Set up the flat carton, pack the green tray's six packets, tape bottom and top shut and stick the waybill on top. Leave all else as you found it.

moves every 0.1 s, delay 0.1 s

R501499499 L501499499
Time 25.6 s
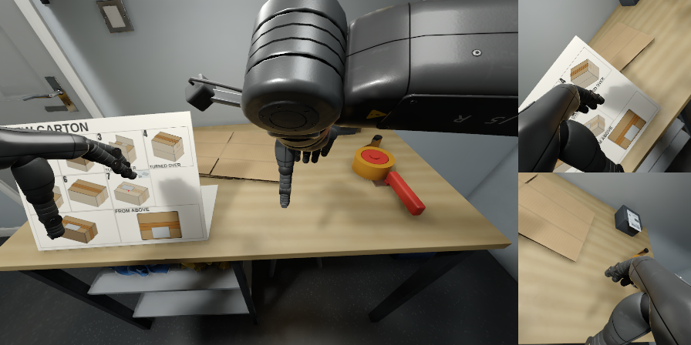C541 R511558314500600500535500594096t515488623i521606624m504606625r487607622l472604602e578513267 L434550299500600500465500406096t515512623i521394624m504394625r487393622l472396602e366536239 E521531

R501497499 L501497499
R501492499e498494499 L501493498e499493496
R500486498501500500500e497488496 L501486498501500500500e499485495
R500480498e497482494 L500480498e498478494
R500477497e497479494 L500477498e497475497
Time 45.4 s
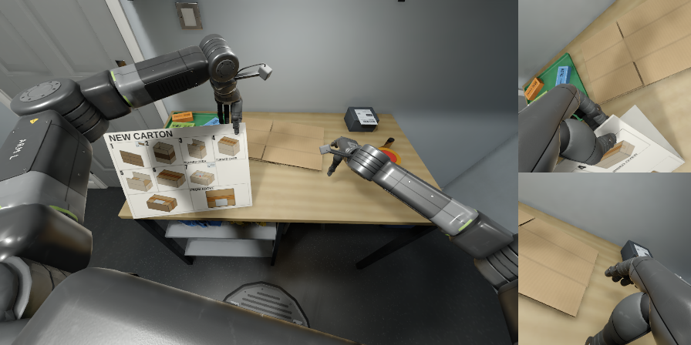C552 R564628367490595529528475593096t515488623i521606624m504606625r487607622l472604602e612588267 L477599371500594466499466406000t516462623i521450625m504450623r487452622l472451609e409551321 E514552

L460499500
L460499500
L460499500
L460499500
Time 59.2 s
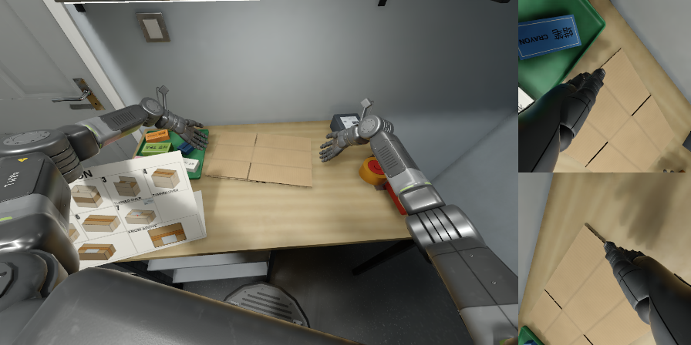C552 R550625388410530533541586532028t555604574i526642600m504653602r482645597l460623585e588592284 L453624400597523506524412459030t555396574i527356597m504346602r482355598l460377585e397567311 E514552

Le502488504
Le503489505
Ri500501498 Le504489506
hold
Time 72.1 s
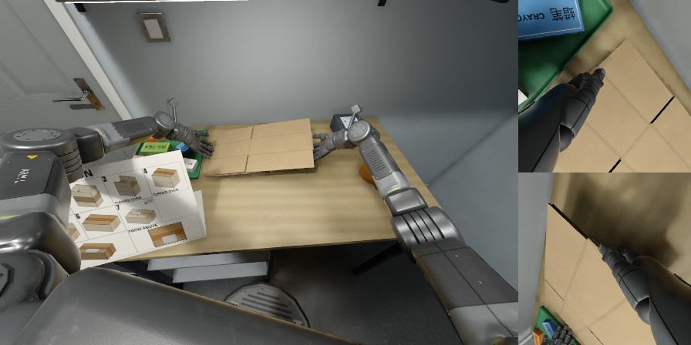C552 R541626389406513531523591535034t559599579i527644597m504653602r482645597l460623585e583595285 L459634397596526510528414458029t555396574i527356597m503349604r482357600l460377585e399568313 E514552

R522503499501500509500t498502499 L512504495m499500500r495503502
R522503499501500508500t497504496 L512503495m499500500r496500500
R520504499501500506500 L513504495m499500499r496502501
R519505499501500503500i500499501 L514504495m499500500r496502501
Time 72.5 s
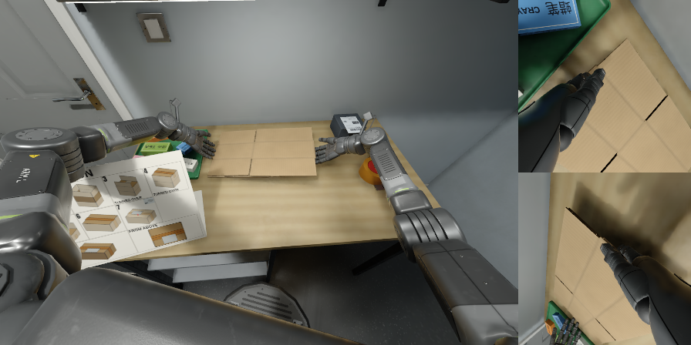C551 R549627389405502531514592536031t557602576i527644596m504653602r482645597l460623585e584594286 L461634397596527511529414459029t555396574i527356597m503347602r482355598l460377585e399567313 E514552

R518506498t499501498 L515504494r496504503
R517507498t501500499r500500501 L516504494m499502502r496503503
R516507498t500501499r500499501 L516504495
R513506498m500499501r500499502 L512502496m499501501
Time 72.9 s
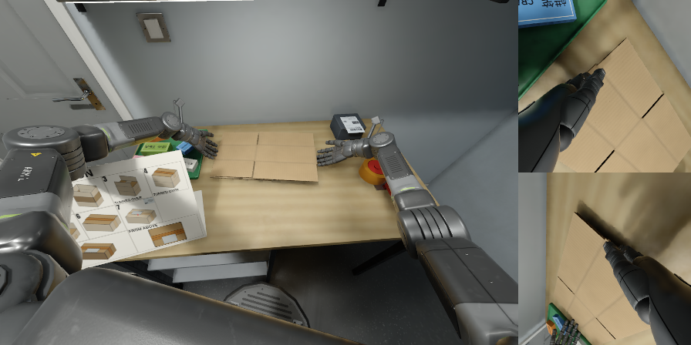C551 R556630388405501531513592536030t557603575i527643597m504655601r482646596l460623585e584592286 L464634397596527510529414459029t555396574i527356597m504348603r482357599l460377585e400567314 E514552

R508504498500500497500r500498502 L506499496
R503502499499500492500t501500500 L501495496
R499501499499500488500t500500501m500499501 L496491497m499500501r496500500e496498498
R496500499498500486500 L491489498m500499500e495495498
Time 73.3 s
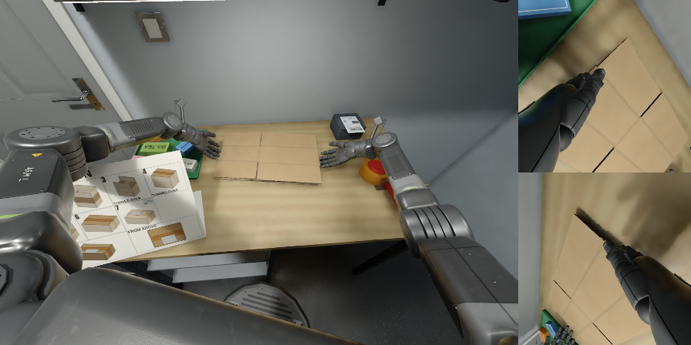C552 R558632387405510531521591535030t557604574i527643597m504654602r482644598l460623585e585592285 L465633396597524509526412460029t555396574i527356597m503348603r479357600l460377585e399567313 E514552

R495500498498500486500 L488490499m501499499r501498498
R496498499499500488500r500501499 L488493500r504498498
R498499499
R500500499500500497500 Lm500501500
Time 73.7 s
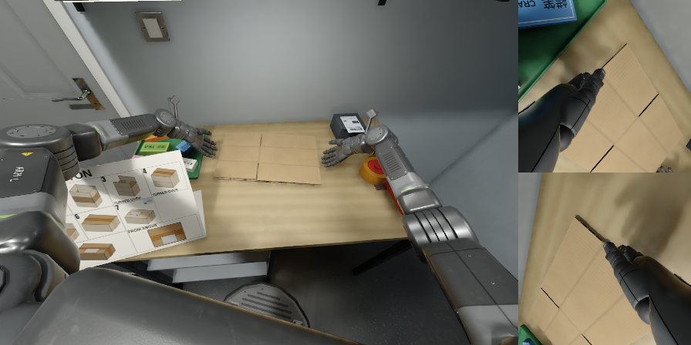C552 R556633388408525531535587534029t556604575i527643597m504653602r482645598l460623585e587593285 L461630396597523509525412460028t555396574i527356597m504349606r481355598l460377585e398565312 E514552

Lm500501500
Lm500496495
hold
hold
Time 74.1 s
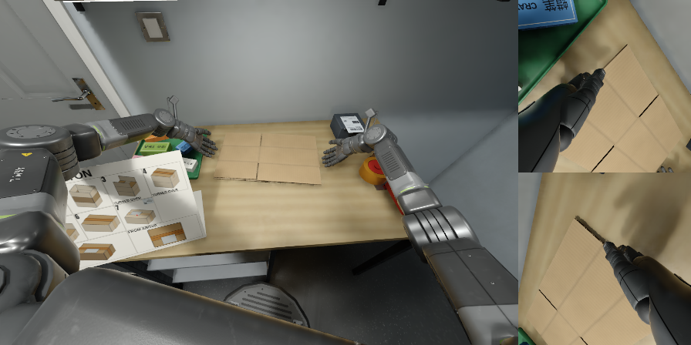C552 R556633388408526531536587534029t556604575i527643597m504653602r482645597l460623585e587593284 L461630396597523509525412460028t555396574i527356597m504350607r482355597l460377585e397565312 E514552

hold
R500499498 Lm500501500
hold
Lm500497496
R501499498 Lm500494493
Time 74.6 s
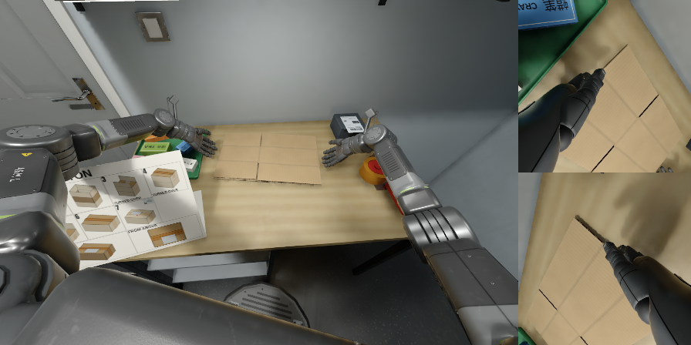C552 R556633387408526531536587534029t556604575i527643597m504653602r482645597l460623585e587593284 L461630396597523509525412460027t555396574i527356597m504352609r482355597l460377585e398565312 E514552

hold
hold
R501503502500499499500 L504504498500499500500
R502508506500498497500 L507511497500498500500m500501500
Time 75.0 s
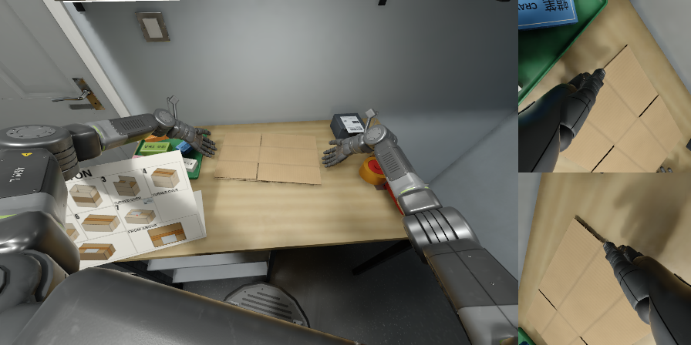C552 R556633387408526531536587534029t556604575i527643597m504653602r482645597l460623585e587593284 L461630396597523509525412460028t555396574i527356597m504349605r482355597l460377585e398565312 E514552

R502510506500498497500 L508515496500498500500
R501508503 L505512498m500501500
R501507499 L503507498m500495493
Rm500502498
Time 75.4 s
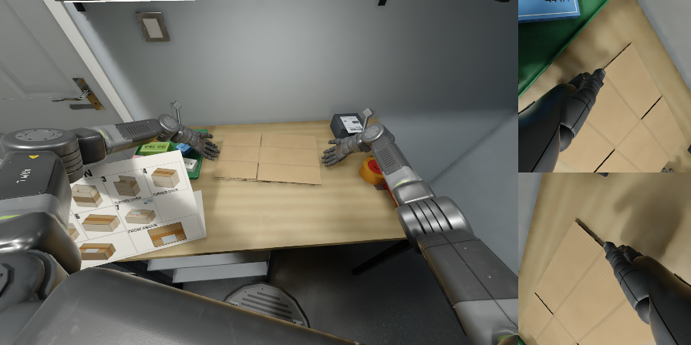C551 R557636390409530529539585535029t556604575i527643597m505652604r483643599l460623585e583589289 L463635396597523512526412460026t555396574i527356597m504353610r484357599l460377585e399568313 E514552

L503505500
Rm499503497r498503497 Lr496498497
Rr498503496 Lr496497496
R499504499r498504496 L505503499m500496494r495496495
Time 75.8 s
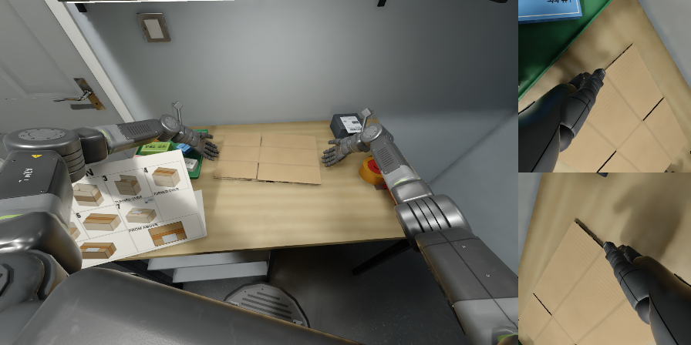C551 R557636391409530529539585534029t556604575i527643597m505652604r483643600l460623585e583589290 L463635397596525512527413460028t555396574i527356597m504350607r485358600l460377585e400568314 E514552

R496501499m498503496r498504495 L510502498m500496494r495497496
R492499500m498502498 L514501498m500496494r495497496
R489499500m498501498r497504495 L513503497m500501500r495498497
R488499500m498500499r499503496 L510503497m500497496r495499499
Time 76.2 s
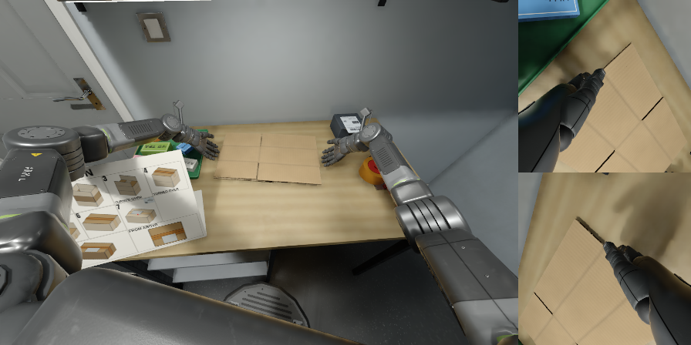C551 R555635390409531529540585534030t556604575i527643597m505655600r482645598l460623585e583590289 L465635397596525512528413460028t555396574i527356597m504349605r484355597l460377585e400567314 E514552

Rm498498502r500500499 Lr495499499
R496495499500499503500m499500499r500499501 Lm500496494
R499483500500499507500m500496503r500499501e505495500 L505504496r495499499
R500472500501499510500m500501498r501500500e508494500 Lm499498497
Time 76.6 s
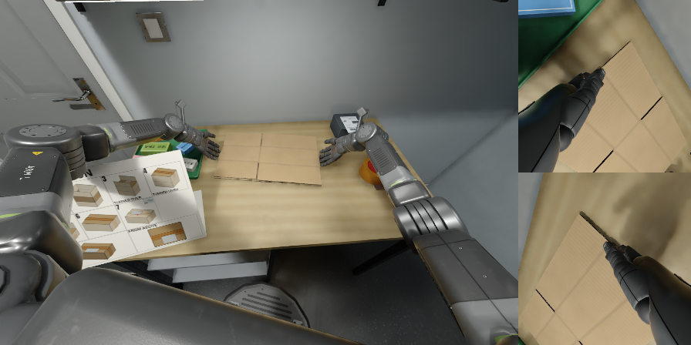C551 R552634390409529528538586534030t556604575i527643597m503654602r482645598l460623585e583590289 L466634397596526513529413460029t555396574i527356597m505347603r483354596l460377585e400566314 E514552

R499469500501500511500m500497502r501500499e508495499 Lm499499497
R496470500501499511500m500497502r500499500 Lm498499497r495499499
R493472500501499510500m500497501r500500499 Lm498503501r495500499
R490473500501499510500m500500497r500499500 Lm498503501
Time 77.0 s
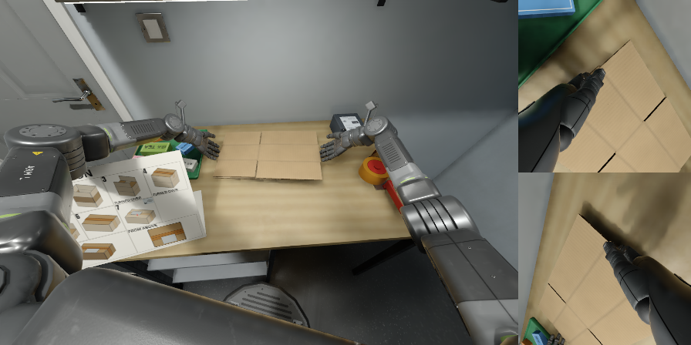C551 R553625391407520529530589534030t556604575i527643597m504654602r483646597l460623585e585588289 L465635397596526513529413460030t555396574i527356597m505346602r483354596l460377585e400566314 E514552

R487474500501499510500m499498499r499500499 Lm498501498r495503502
R485473500502499511500m499500497r499498501 L505503495499501496500m498500497r495503503
R483473500502499511500m499499500r498498501 L506503495r495500498
R482477500501499511500m499498503r497498501 Lm500500501
